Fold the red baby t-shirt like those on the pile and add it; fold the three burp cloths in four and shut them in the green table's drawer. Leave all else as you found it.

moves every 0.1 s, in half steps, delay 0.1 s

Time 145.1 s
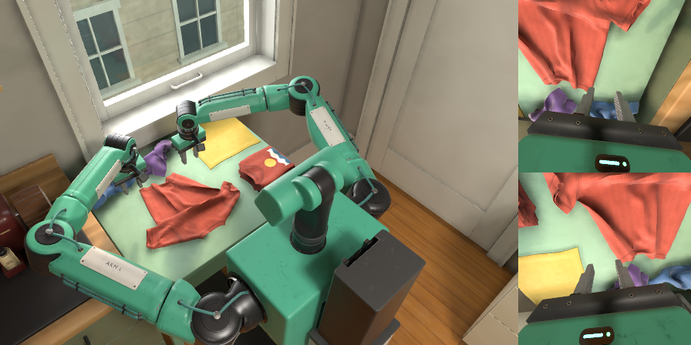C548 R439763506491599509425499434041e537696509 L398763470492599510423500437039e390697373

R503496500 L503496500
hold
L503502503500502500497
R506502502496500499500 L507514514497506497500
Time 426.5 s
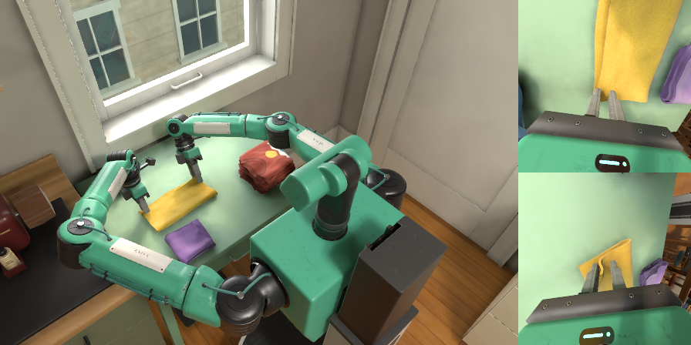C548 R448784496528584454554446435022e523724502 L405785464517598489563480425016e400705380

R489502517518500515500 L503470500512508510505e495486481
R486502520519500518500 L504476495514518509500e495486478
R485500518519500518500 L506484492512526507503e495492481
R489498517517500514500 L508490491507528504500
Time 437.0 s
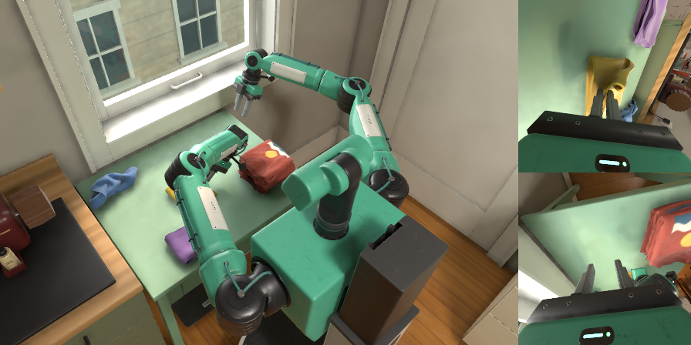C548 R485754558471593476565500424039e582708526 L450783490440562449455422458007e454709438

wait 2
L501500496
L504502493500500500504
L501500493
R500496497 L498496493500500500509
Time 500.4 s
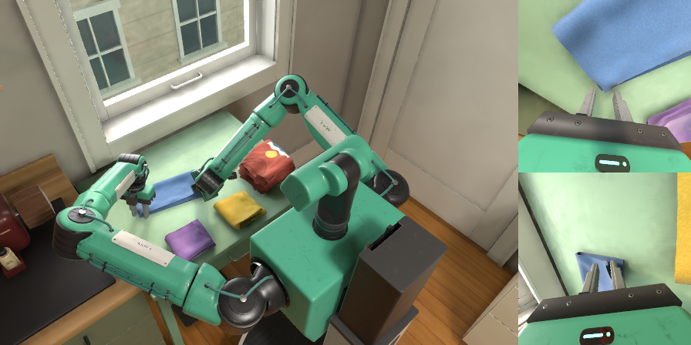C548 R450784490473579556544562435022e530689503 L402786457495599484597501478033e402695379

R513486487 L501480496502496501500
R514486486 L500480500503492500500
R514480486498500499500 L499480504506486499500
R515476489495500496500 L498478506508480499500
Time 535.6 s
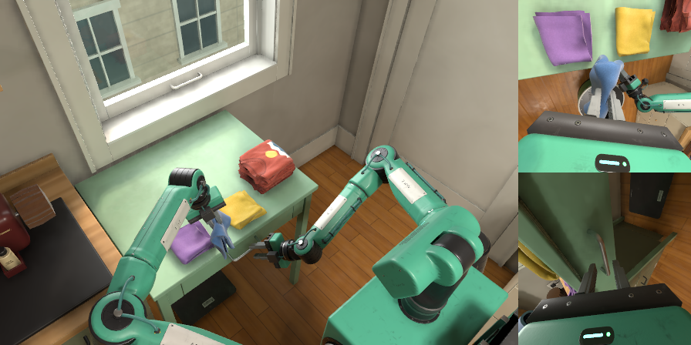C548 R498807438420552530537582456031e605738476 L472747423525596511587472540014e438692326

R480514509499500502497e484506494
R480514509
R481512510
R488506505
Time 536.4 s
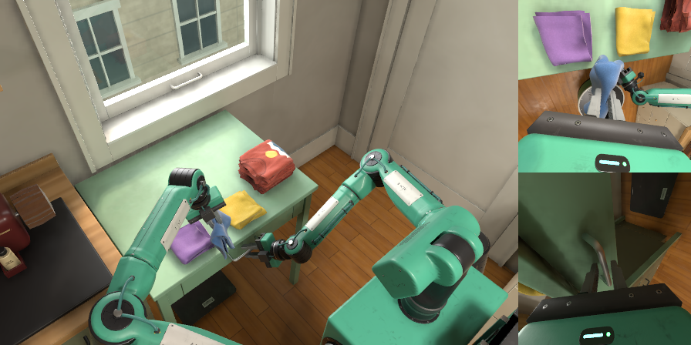C548 R491812441420552529537582456024e601740474 L472747423525596511587472540014e438692326

R501498498
hold
hold
R501498498500500500488
hold
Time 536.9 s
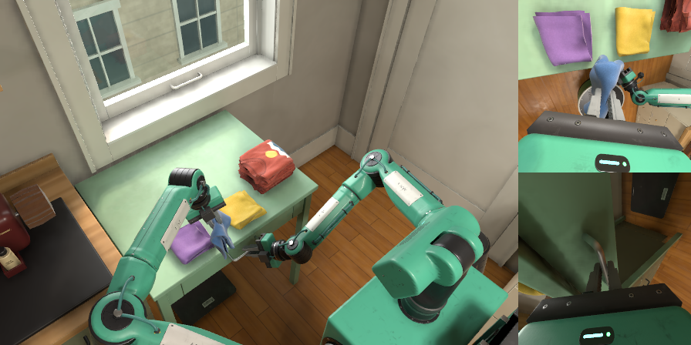C548 R491812441420552530537582456012e601740474 L472747423525596511587472540014e438692326

hold
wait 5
R504496495
R506496492
R510498488
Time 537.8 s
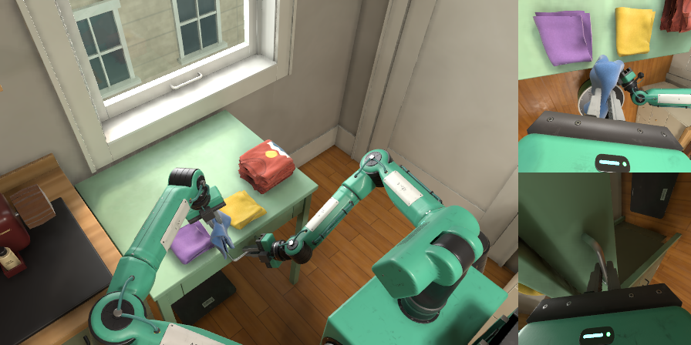C548 R491812441420552530537582456010e601740474 L472747424525596511587472540014e438692326

R515498481
R518498478
R520498475
R523498472e501506498
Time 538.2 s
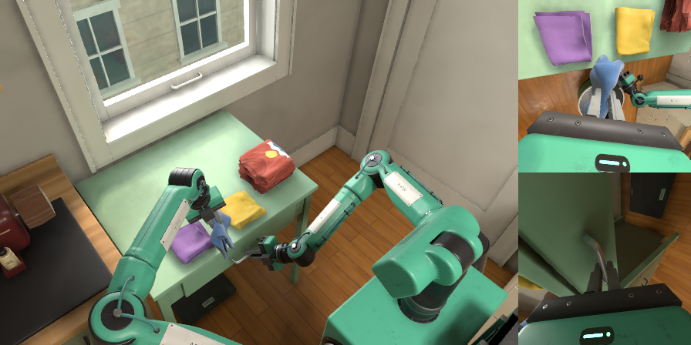C548 R494812438420552530537582456010e602741474 L472747424525596511587472540014e438692326

R527498468e501506498
R529498465e504510498
R532498461e504512498
R534498458
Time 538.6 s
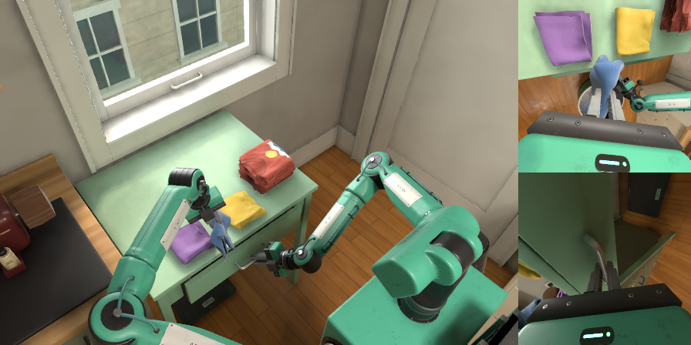C548 R499812432420552530537582457010e602743474 L472747424525596511587472540014e438692326

R534498458
R537498455
R537498455
R537498455e501514496
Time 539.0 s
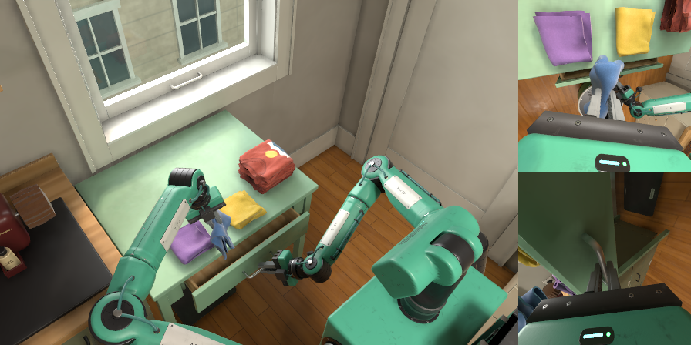C548 R505812425420552530537582457010e603746473 L472747424525596511587472540014e438692326

R537498455
R537498455
R534498458
R533498460
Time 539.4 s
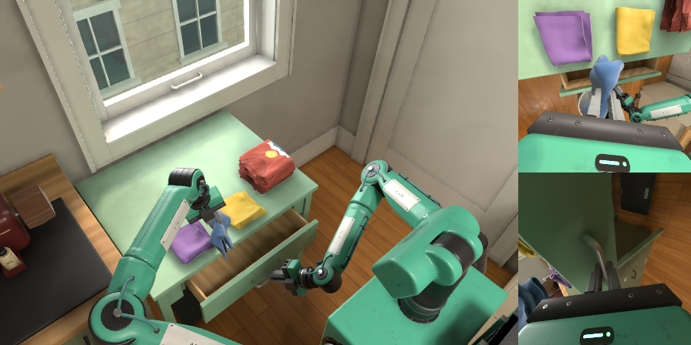C548 R512812416420552530537582457010e603750472 L472747423525596511587472540014e438692326

R531498463e498514493
R528498466
R525498469
R522498474
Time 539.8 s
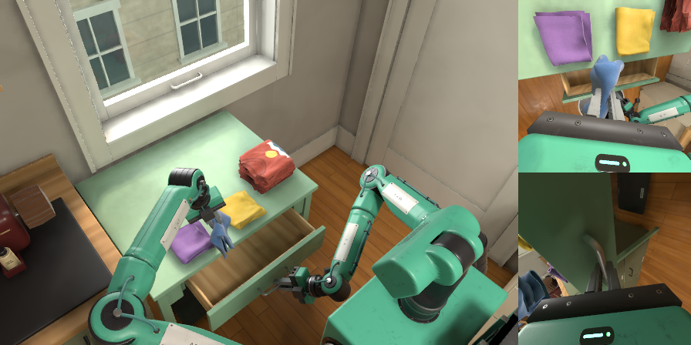C548 R518812409420552531537582457010e603754470 L472747423525596511587472540014e438692326

R520498475
R519498477
R518498478
R515498481
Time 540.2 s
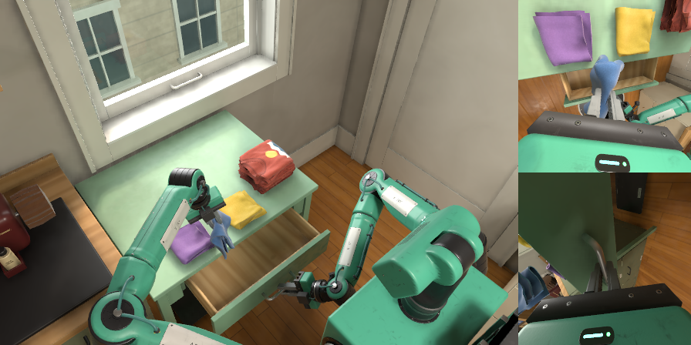C548 R521812405420552531537582457010e603757469 L472747423525596511587472540014e438692326

R514498483e496502499
R510498488e497500500
hold
hold
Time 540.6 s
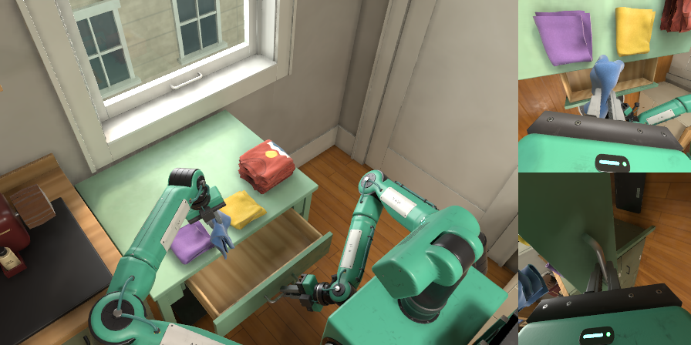C548 R523812403420552530537582457010e602758468 L472747423525596511587472540014e438692326

R508498491
R510498488
R511498486
R511498486
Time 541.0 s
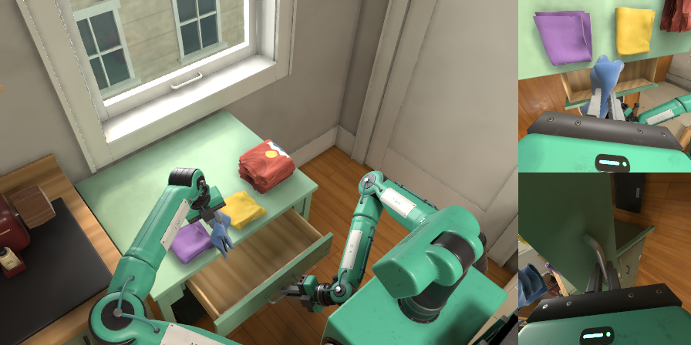C548 R524812402420552530537582457010e602759468 L472747424525596511587472540014e438692326

R511498486
R510498488
R508498491
hold
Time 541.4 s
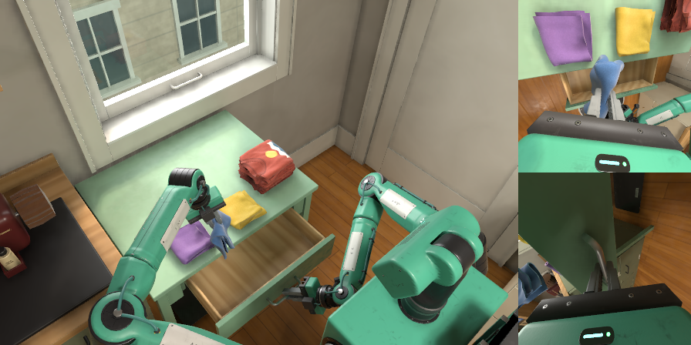C548 R525812401420552530537582456010e602760467 L472747423525596511587472540014e438692326

hold
R510498488
R514498483
R517498480
R517498480
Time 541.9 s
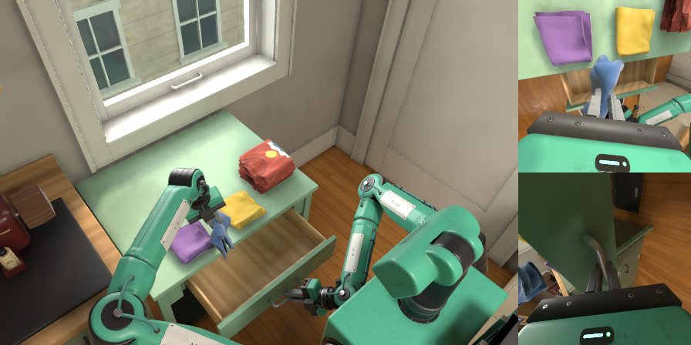C548 R526812399420552530537582457010e602761466 L472747423525596511587472540014e438692326

R517498480e495506496
R515498481
R515498481
R517498480
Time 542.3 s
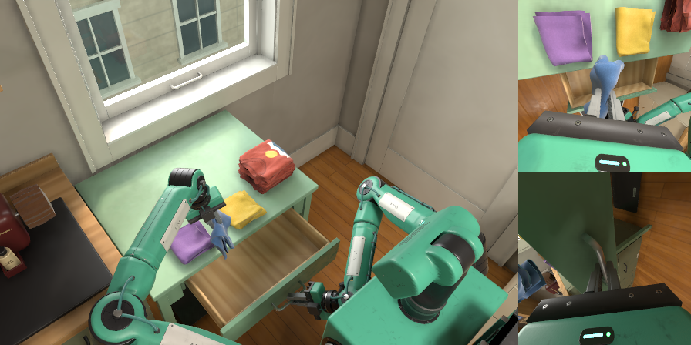C548 R528812397420552530537582457010e601763465 L472747423525596511587472540014e438692326

R517498480
R515498481
R511498486
hold
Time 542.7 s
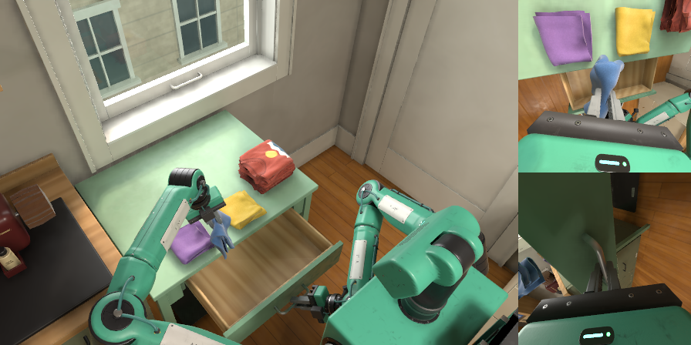C548 R531812394420552530537582457010e601765464 L472747423525596511587472540014e438692326

hold
L524498493504498501500
L544500487506494502500
L553502486506494502500
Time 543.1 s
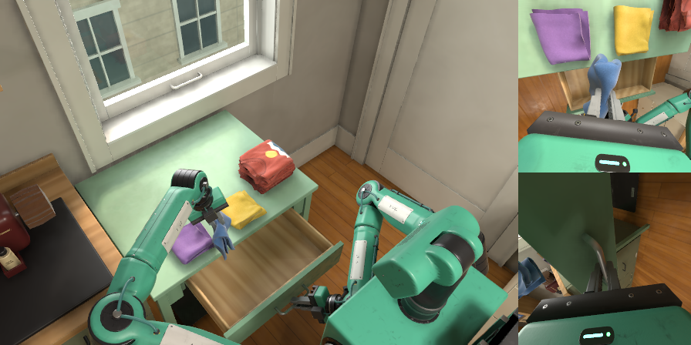C548 R531812393420552530537582456010e601766463 L475747423525596513587472541014e438692325

L554504491506494499500
L553508495506494499500
L555508496506494499500
L554510498506494499500
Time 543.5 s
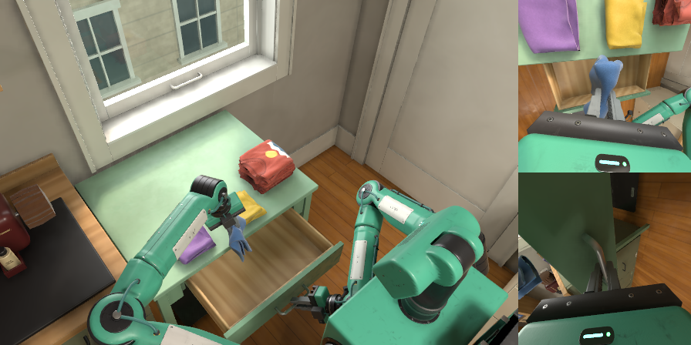C548 R531812393420552530537582456010e601766464 L487749421523595518585471544014e438691325

L553510502507494498500
L553512505505494497500
L555512509505494497500
L555514512505494497500e510496529
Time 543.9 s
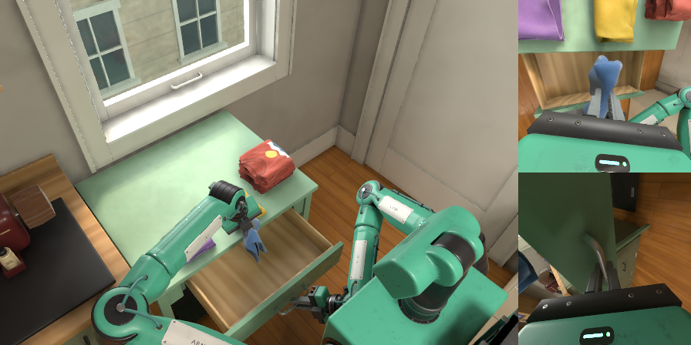C548 R531812393420552530537582456010e601766464 L498752422524594523583468546014e439690328

L558518514505494494500
L560522521505494494500
L563526524505494494500
L566528526506494492500
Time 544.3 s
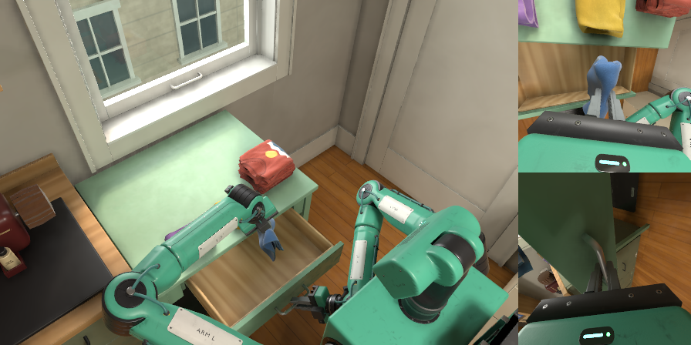C548 R531812393420552530537582456010e601766464 L511756426526592527579463548014e442691336

L565532528508494491500
L562536528506494492500
L558536527506494492500
L552536525506496492500e520520542
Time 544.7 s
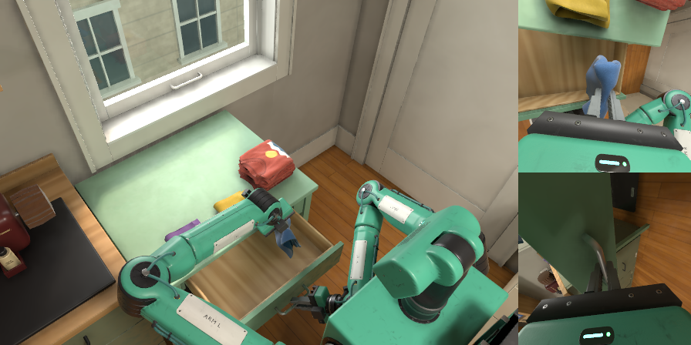C548 R531812393420552530537582456010e601766463 L524764433530590532575457550014e446694346

L543534523506496492500
L537534521505496494500
L532534518505496494500
L527534517505496494500
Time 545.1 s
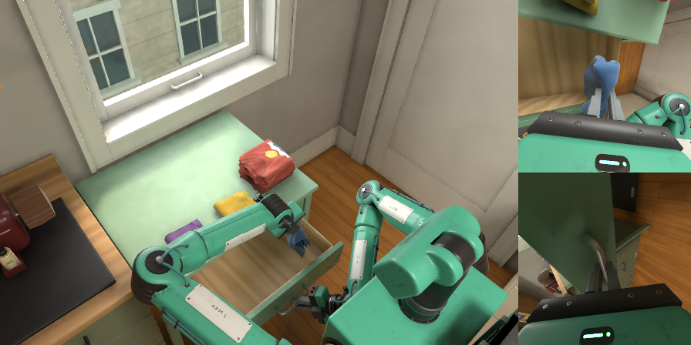C548 R531812393420552530537582456010e601766464 L534772438534587536572451550014e450698355

L527538514505498494500
L527540514505498494500
L523538513504496495500
L521538512504498495500
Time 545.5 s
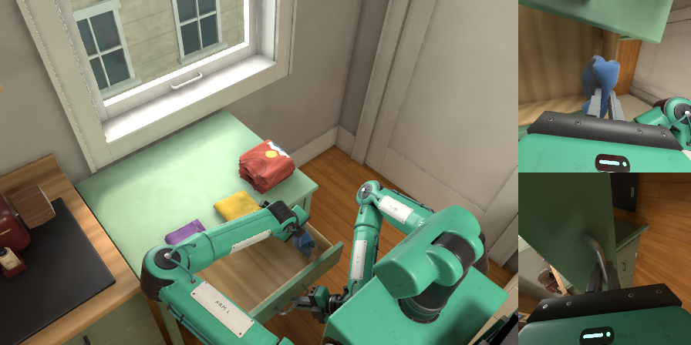C548 R531812393420552530537582456010e601766464 L539781441537584539569447550014e452705360

L518540510504498495500
L514542509504498495500e507534511
Re500496503 L511540506504498495500e505532509
L507522504
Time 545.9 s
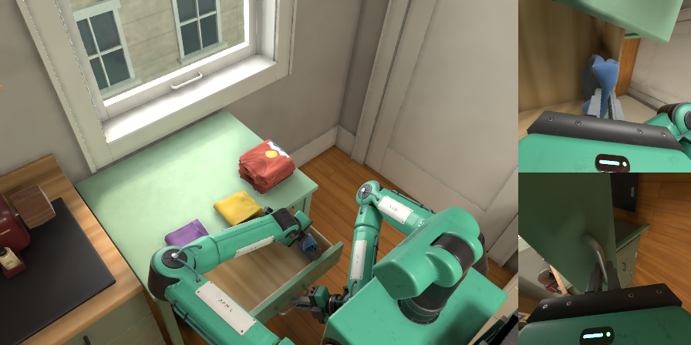C548 R531812393420552530537582456010e601766464 L542790444539582541567444549014e454712364

L503506500
hold
hold
hold
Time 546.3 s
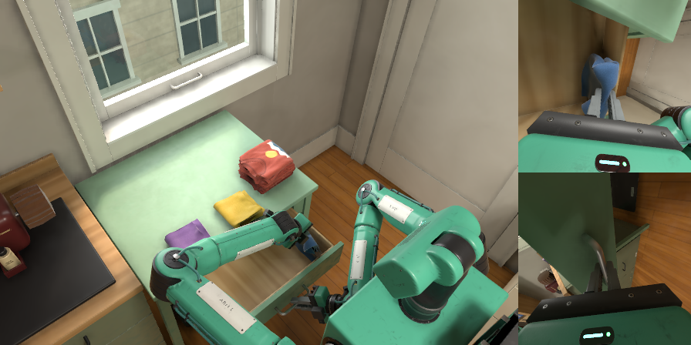C548 R531812393420552530537582456010e601765464 L543792444539582542566443549014e455715365

hold
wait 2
L515498510501500498500
L528500520503500497500
L529502521
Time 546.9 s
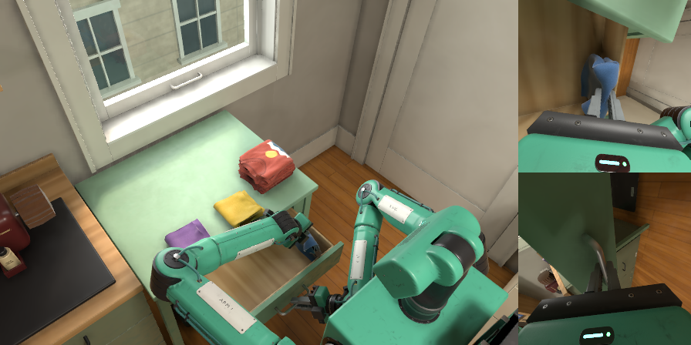C548 R531812393420552530537582456010e601765464 L544792445540582542566443549014e456715365

L524502518504500498500
L518504512505500497500
L511506506504500495500
L503510500504500495500
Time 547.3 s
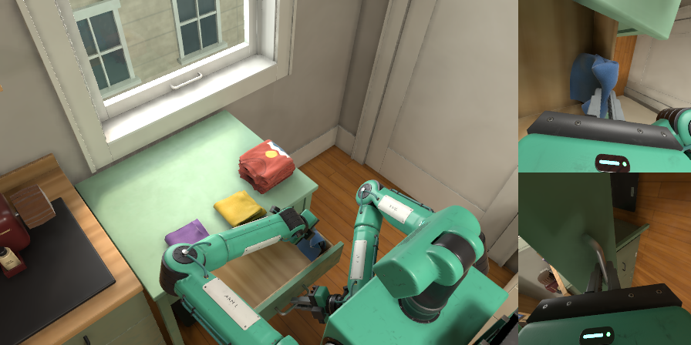C548 R531812393420552530537582456010e601765464 L549793449541580543565441548014e459718369

L500514497505500494500
L497520495505500494500e494518492
L494522492505500494500e490522487
L490518490505500494500e488524483
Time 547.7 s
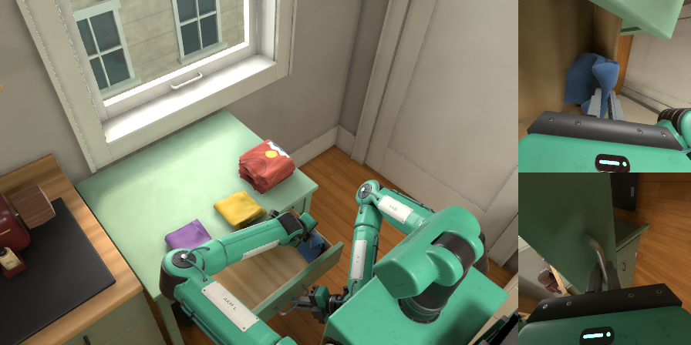C548 R531812393420552530537582456010e601766464 L549797449544578545563437546014e458722368

L487516487504500495500
L484518484504500498500
L481518482503500497500
L481514482503500497500
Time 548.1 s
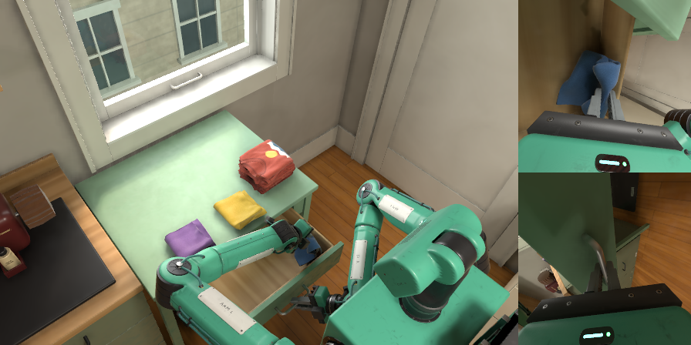C548 R531812393420552530537582456010e601765463 L546801447546575547561435544014e455726364

L480514481
L481516482
L481516482499500502500
L481516482497500503500e494492495
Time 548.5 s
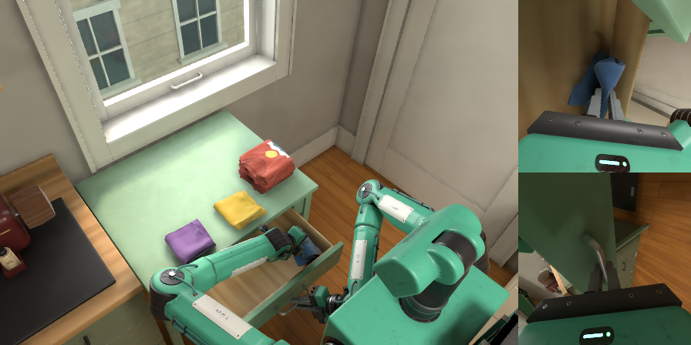C548 R531812393420552530537582456010e601765463 L542805443547574548561433544014e452729359

L481516482496500505500e494492495
L481516482495500506500e494498492
L483516483495498506500e498494499
L484518484494498508500e502492504
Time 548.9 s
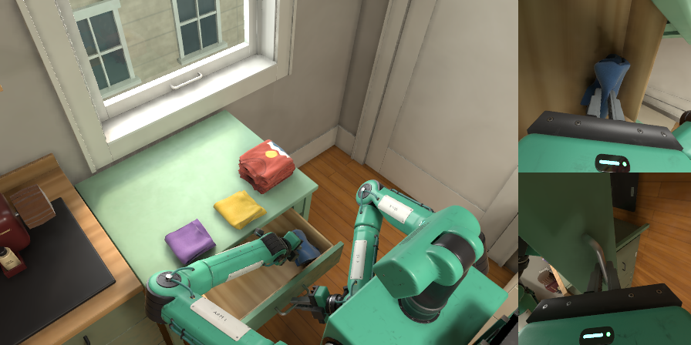C548 R531812393420552530537582456010e601765464 L538809440544577546563437545014e450728357

L486516486491500511500e503494505
L487514487490498512500e507492511
L490516487489498514500e513484521
L492516488487498515500e515486523
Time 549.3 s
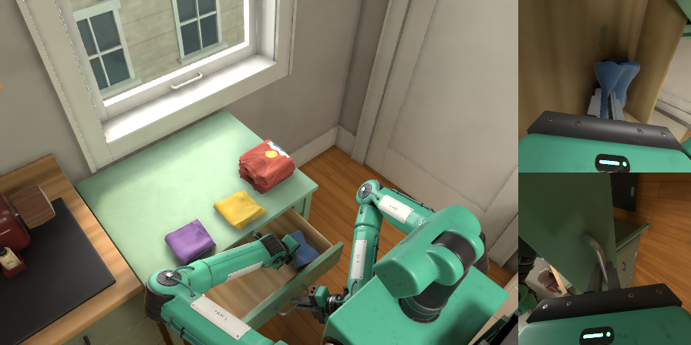C548 R531812393420552530537582456010e601765464 L534813437538582542566444550014e451727358

L492514491486498517500e517486524
L494514492487498515500e518486525
L494514492487498515500
L494516492487500515500
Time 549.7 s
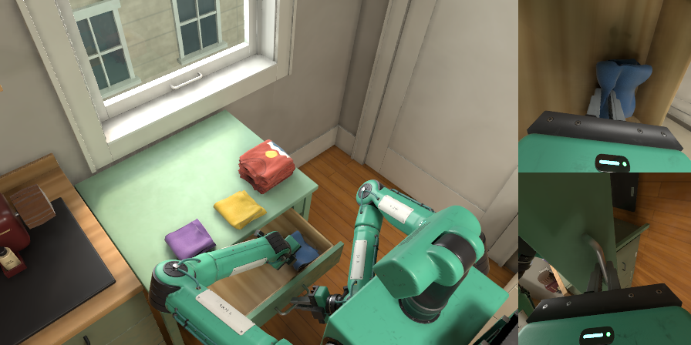C548 R531812393420552530537582456010e601765464 L533815435529589535571455555015e453724362

L495518493487500515500
hold
hold
hold
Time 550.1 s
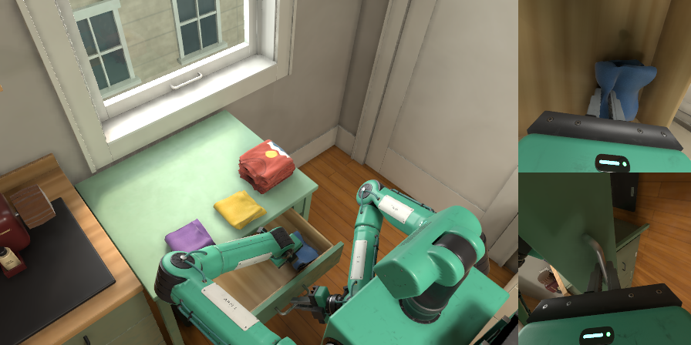C548 R531812393420552530537582456010e601765464 L532816435522593530573464557015e456721366

L501510496492498506500
L506506499490498510500
L509502502491500511500
L509498502492500509511
